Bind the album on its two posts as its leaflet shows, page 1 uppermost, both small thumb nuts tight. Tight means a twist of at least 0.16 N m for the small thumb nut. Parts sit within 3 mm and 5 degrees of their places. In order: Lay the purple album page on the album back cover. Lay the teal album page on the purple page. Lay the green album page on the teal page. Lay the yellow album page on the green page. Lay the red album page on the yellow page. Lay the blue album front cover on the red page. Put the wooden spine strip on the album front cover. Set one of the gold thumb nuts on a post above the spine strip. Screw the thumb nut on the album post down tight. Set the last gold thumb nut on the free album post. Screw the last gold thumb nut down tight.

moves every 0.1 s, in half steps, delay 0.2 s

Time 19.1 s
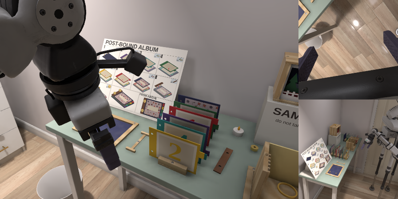C529 R478559322508595530551522417110e421549245

hold
R500494500
R500480500e500480500
R500464500e500464500
R500450500e498450501
R500448500e501450502
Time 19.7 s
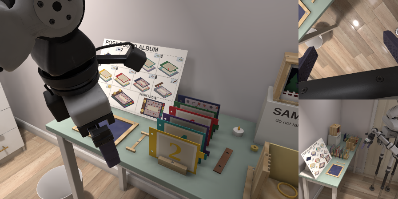C529 R478556322508595530551522417110e421547246

R500454500e501454502
R500466500e499464498
R500482500
hold
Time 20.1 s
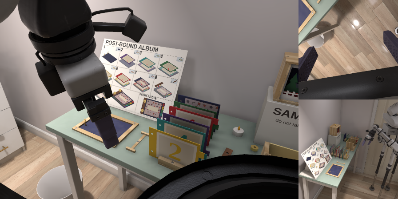C529 R478547322508595530551522417110e421538246

hold
hold
hold
hold
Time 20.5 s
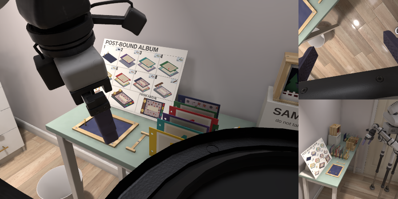C529 R478545322508595530551522417110e421535245

B501502500
B502505499
B503510497
B504514496
B506519495
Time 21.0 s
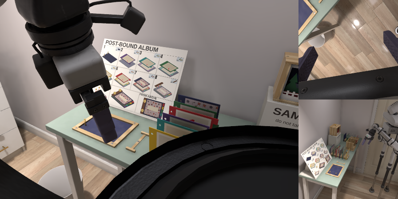C529 R477545322508595530551522417110e420535246

B507523494
B508527493
B509530493
B511533492
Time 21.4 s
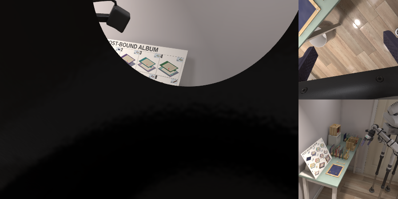C529 R472545326508595530550522416110e414535250

B512537491
B513540490
B513542489
B514543488
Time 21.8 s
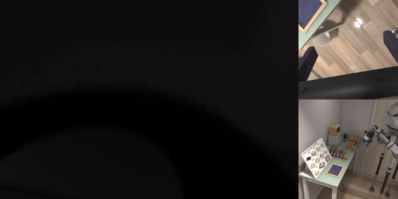C529 R462545334509595530548522415110e403535258

B515545488
B515547488
B515548488
B515548488
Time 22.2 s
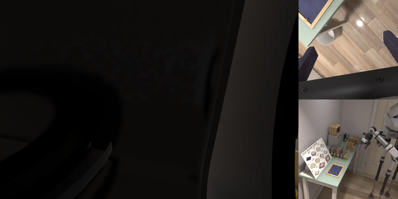C529 R450545343510595529545522414110e389535270

B515548488
B515547488
B515546488
B515545488
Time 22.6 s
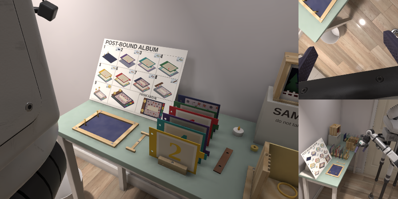C529 R437545354511595529542522412110e374535283

B514544489
B513542490
B512539490
B512536490
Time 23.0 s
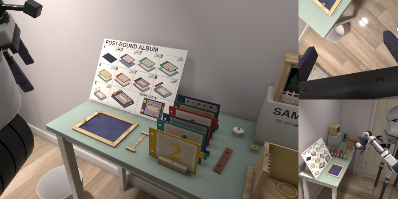C529 R426545365512595528539522411110e360535296

B511533491
B510530493
B508526494
B507522494
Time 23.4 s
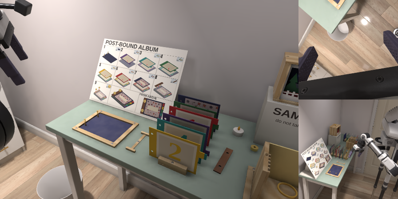C529 R417545374513595528537522410110e349535307

B505518495
B504514496
B503510498
hold
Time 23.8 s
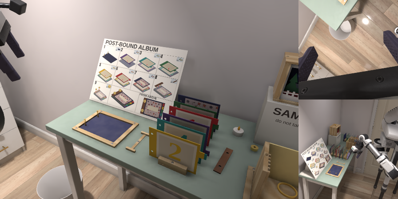C529 R412545379513595528536522409110e342535313

hold
hold
hold
hold
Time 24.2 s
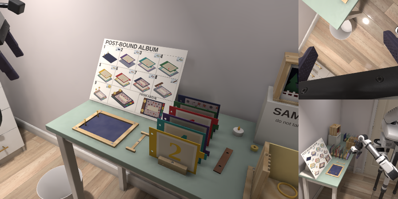C529 R411545380513595528536522409110e341535315

R502496501500502500460
R513478501504518501460e500474494
R528458503509536502460e504440486
R554436500510550506500e510416507
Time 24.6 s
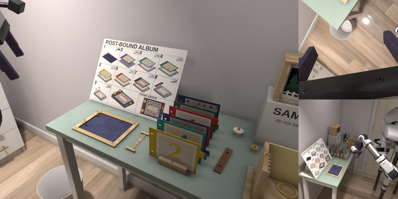C529 R411545380514595528534522409110e341535315

R577424493507556509460e523416552
R596428486499554511460
R605442481491546513460
R611456473481538514500
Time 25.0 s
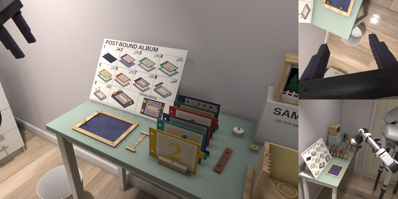C529 R423532379519594527500528404058e343521318

R615470466472530512500e579418611
R615490458463524508500e584438609
R616506453458516505500e586450599
R616522453456508498500e578488601
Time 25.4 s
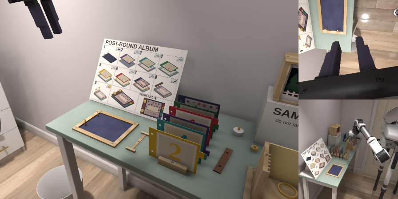C529 R446524373515599509474512404026e355503339

R615536458459502488500e572522602
R612550477467496484500e565548598
R610558499474494482500e560550583
R603568519482492480500e550552567
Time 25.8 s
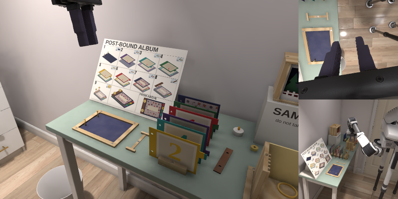C529 R469529364517596480468486406026e372499360

R595578534489494476500
R578586549496498472500
R567590560499502467500
R550594569502508462500
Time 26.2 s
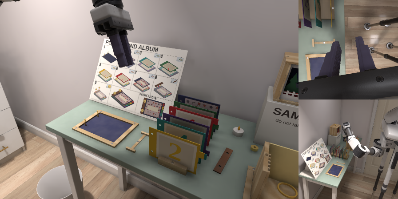C529 R489543368530590470469479407026e382509374

R539596572505512457500
R526592572503516451500
R519590567500516446500
R518596551492510442500
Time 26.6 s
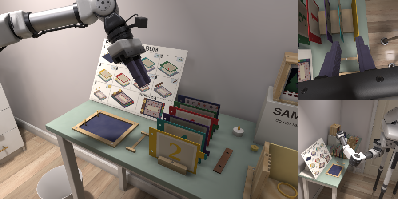C529 R499561381550580467459489410026e383529380

R523604531484504444500
R530606517477500446500
R530602510474500451500
R525586508478500458500
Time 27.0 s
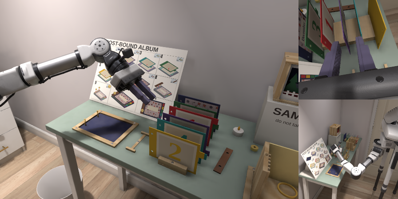C529 R502578390571558459451499413026e380564375

R516564504483500469500
R509534502491498484500
hold
hold
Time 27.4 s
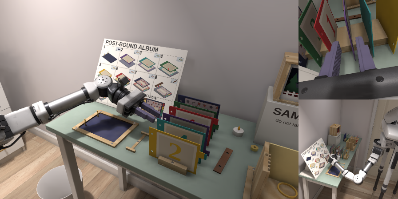C529 R507597391584526452450500413026e387591364

hold
R504502499
R509506495
R518512489
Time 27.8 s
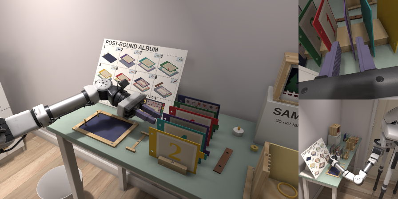C529 R507597391584526452451500413026e387593363

R525516485
R529518484
R529518484
R523516487
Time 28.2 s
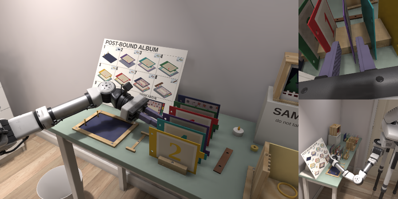C529 R511600389584526452451500413026e389594363

R514510492500500500474
R507504496
hold
hold
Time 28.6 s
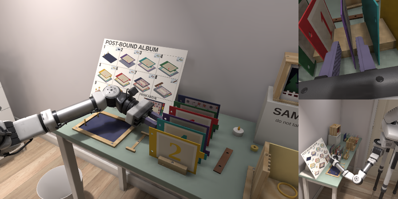C529 R515603387584526452451500413026e391595363

hold
hold
hold
hold
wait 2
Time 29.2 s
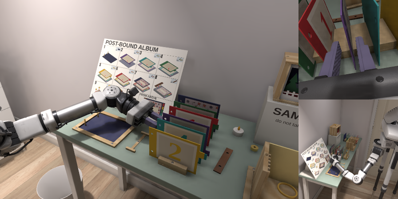C529 R515603387584526452451500413019e391596363

R498500501
R495496504
R488492508
R477482515
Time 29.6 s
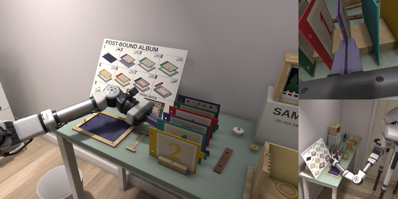C529 R515603387584526452451500413001e391596363

R463476523
R443474533
R425476544
R405478553
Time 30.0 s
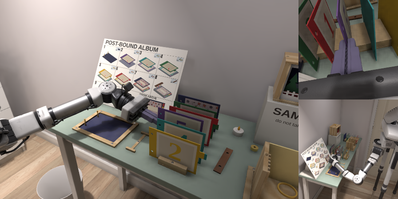C529 R510599390584526452450500413001e389594363

R394482560
R389484562498500501500e461468494
R392486559495500504500
R402490550487500512500
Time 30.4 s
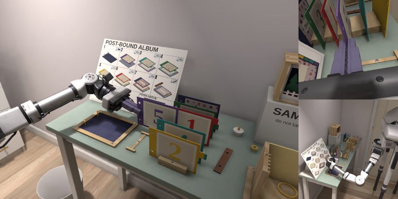C529 R490595401584526453451500413001e382590361

R415498538476498519500
R430504526464498529500
R438510515454496536500
R445514511449496541500
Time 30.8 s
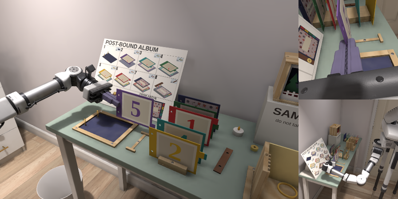C529 R471593410582528450453485413001e376583362

R446514509447496542500
R448514508447496542500
R450514508447494542500
R454518507449494541500
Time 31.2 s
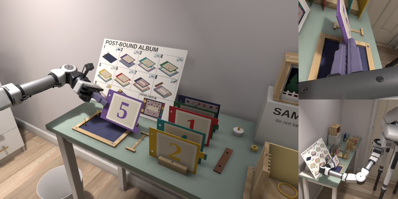C529 R460596412576531442465445425001e373574365

R458520507449492541500
R465524508449490539500
R467526507449490539500
R472528506451490539500
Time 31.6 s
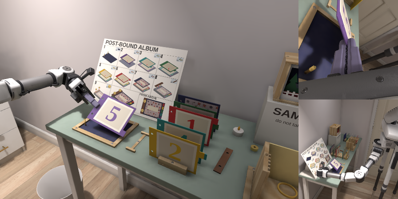C529 R451599414571530436489415449001e374568369

R477526506454490538500e513484515
R483522505466490528500e508486512
R488514503478494517500e506494507
R496506501490498507500
